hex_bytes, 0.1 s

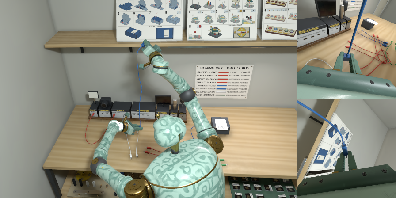R -33 523 1300, -32 -25 91, -61 -69 -40, 11. L -108 1124 1299, 73 49 47, 53 3 -85, 19. Base. Camera 1262, -3 57 82, 100 4 0

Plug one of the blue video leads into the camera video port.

800800800800800800FFF800800800800800800FFF8008077F7
